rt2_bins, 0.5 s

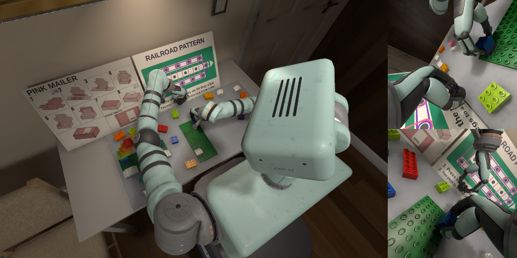R 444 -44 45, -1 2 -100, 100 -3 -1, 31, tips 13 15 104, 18 59 105, 3 59 105. L 576 -31 65, 10 -3 -100, 25 97 0, 25, tips 13 -18 104, 18 -56 105, 3 -55 105. Base. Camera 35 232 798, 42 -28 -86, -50 -86 4

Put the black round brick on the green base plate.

0 122 110 160 127 129 156 57 128 118 128 128 142 128 128 141 128 107 133 170 128 128 142 223 128 129 129 129 127 129 128 128 128 128 128 128
